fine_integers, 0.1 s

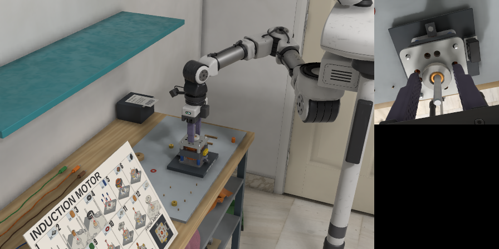R 620 11 941, 0 0 -100, -1 -100 0, 42. Base. Camera 102 1380 1733, 33 -83 -46, -93 -38 2
61987,1137,94122,-31380,174,23,4240,0,0,0

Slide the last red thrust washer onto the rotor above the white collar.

62116,1083,95722,-31378,174,2,4240,-14,7,-1
